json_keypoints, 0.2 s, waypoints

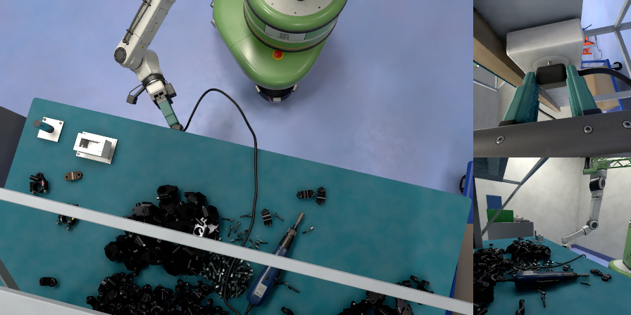R 587 286 665, 9 100 0, 0 0 -100, 37. Camera 549 626 1768, -6 -14 -99, -85 52 -2
{"arm": {"points": [577.1, 166.1, 664.4, 587.5, 285.6, 693.1, 587.3, 285.8, 636.5]}}

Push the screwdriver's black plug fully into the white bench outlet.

{"arm": {"points": [584.9, 180.6, 666.7, 597.5, 300.2, 688.4, 596.9, 299.8, 642.8]}}
